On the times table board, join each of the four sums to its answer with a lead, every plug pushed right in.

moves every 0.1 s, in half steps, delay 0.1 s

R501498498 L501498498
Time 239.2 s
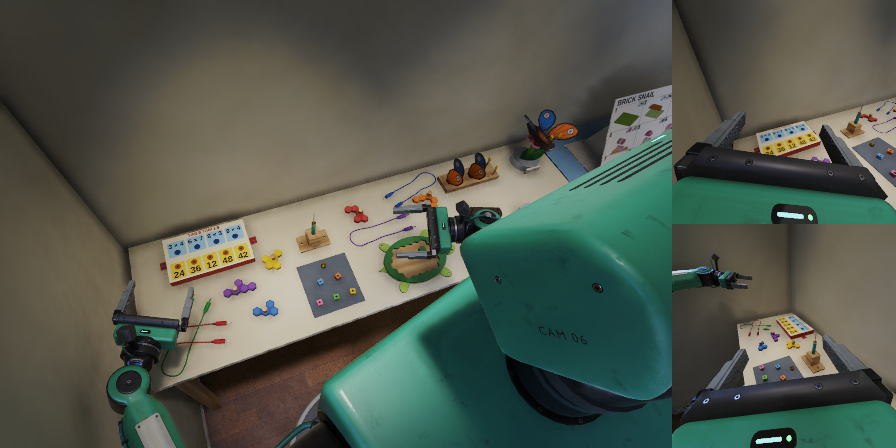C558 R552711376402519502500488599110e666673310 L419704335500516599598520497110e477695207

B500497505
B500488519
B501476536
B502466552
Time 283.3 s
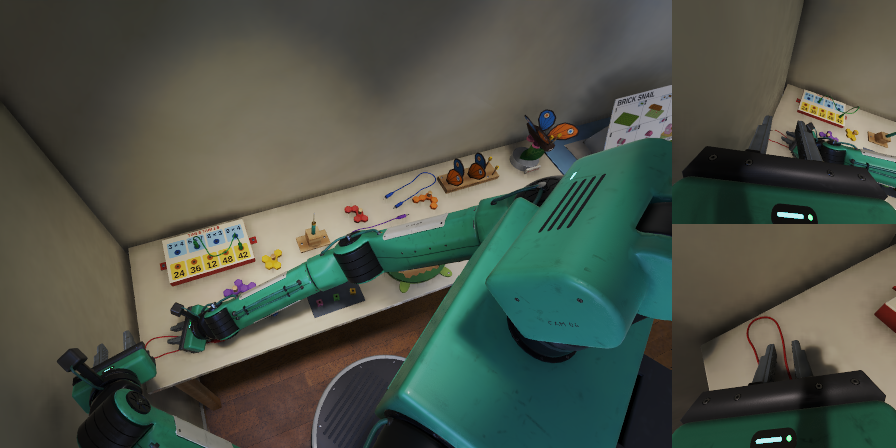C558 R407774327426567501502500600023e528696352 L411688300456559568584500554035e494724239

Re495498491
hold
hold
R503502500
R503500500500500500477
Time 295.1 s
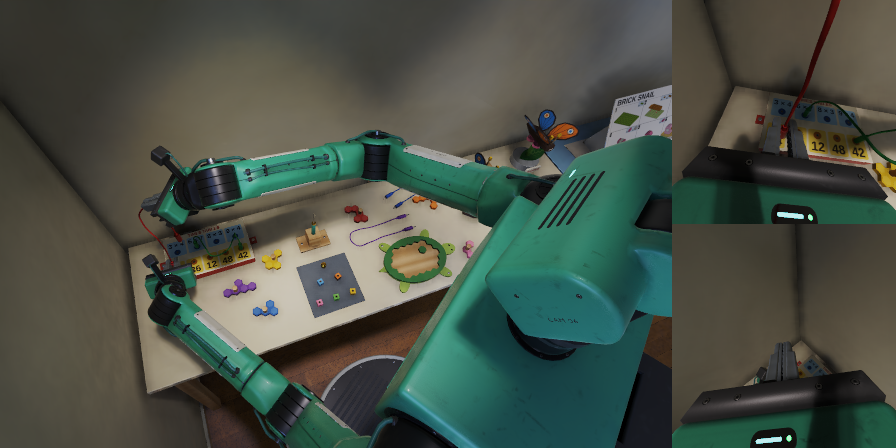C558 R412677368420557516520500598000e536668402 L405747371471556578594499535010e496717272

R500506508 L495500513
R495514521 L490502528497500500500
R488526535 L485504549
R485532543 L481506560497500500500
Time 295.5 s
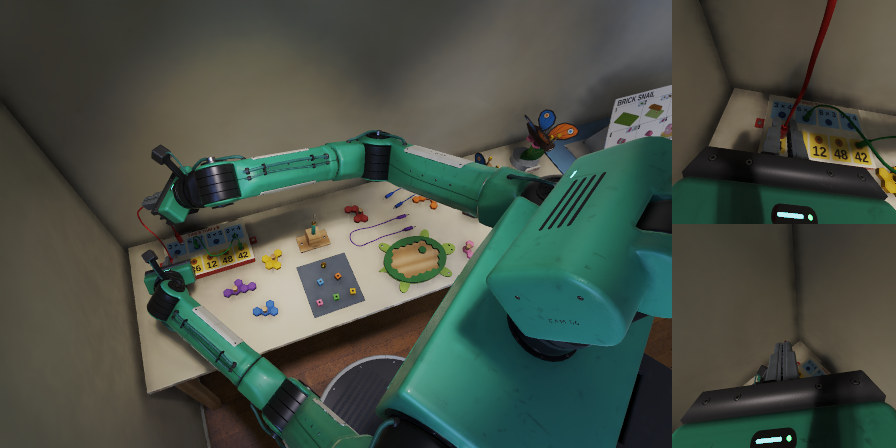C558 R411679371420557517520500598000e536669402 L403748375471557577594499535010e494715274

R487530542 L482512557497500500500
R490524536 L485518543497500500500
R493518528 L495524524
R495516524 L498526510
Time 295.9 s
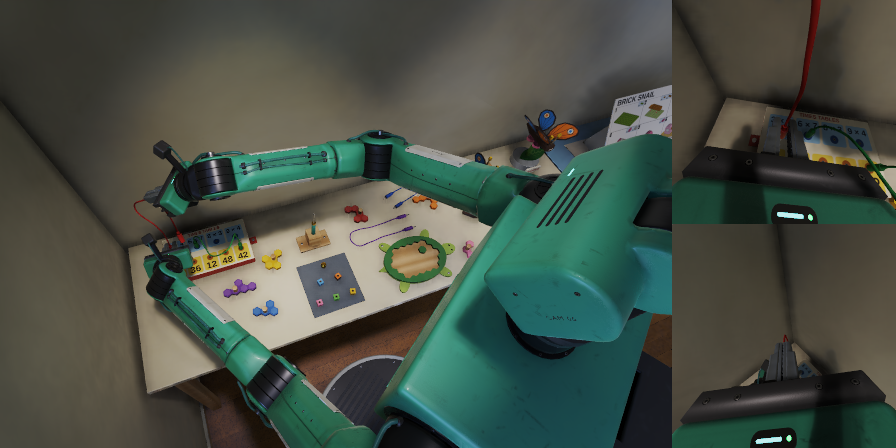C558 R408686380420557516520500598000e538670403 L399751386472558576594500535010e487708283

R496512517 L501526501
R498508513 L501520499
R500502506
hold
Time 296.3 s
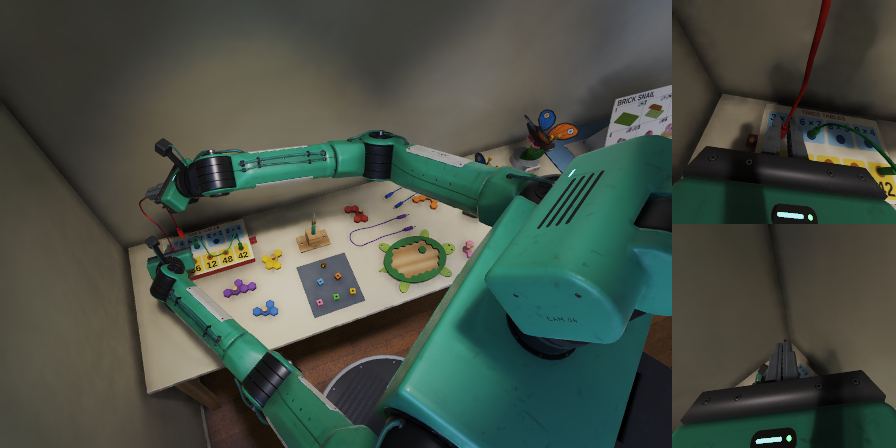C558 R407688383420557516520500598000e539670403 L399757387472558576594500535010e485706285

R501498499
hold
hold
L501498499
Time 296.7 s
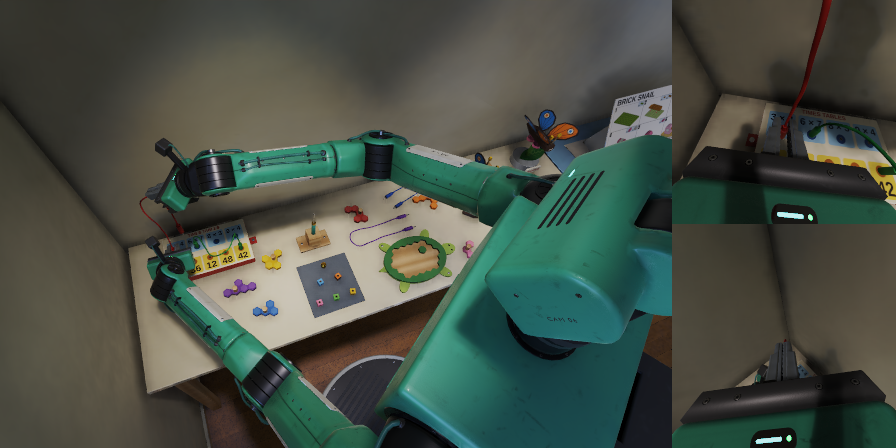C558 R407689384420557516520500598000e539670403 L399757387472558576594500535010e484706285

hold
hold
hold
hold
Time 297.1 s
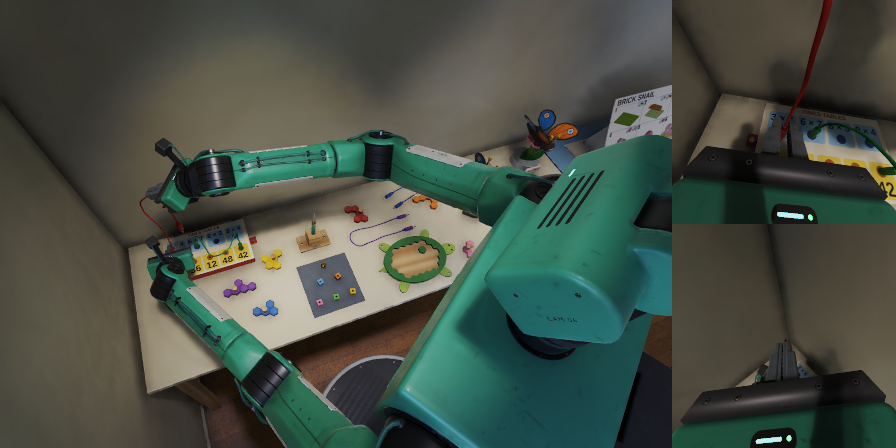C558 R407689384420557516520500598000e539670403 L399757387472558576594500535010e484706285

hold
hold
hold
hold
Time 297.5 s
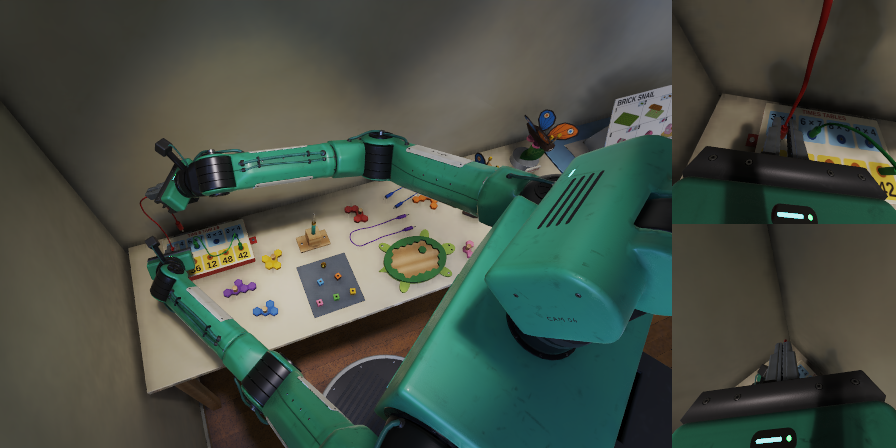C558 R407689384420557516520500598000e539670403 L399757387472558576594500535010e484706285

hold
R501504499 L496500514497500500500
R501510499e498512491 L491504529
R501514499 L493504525499500499500
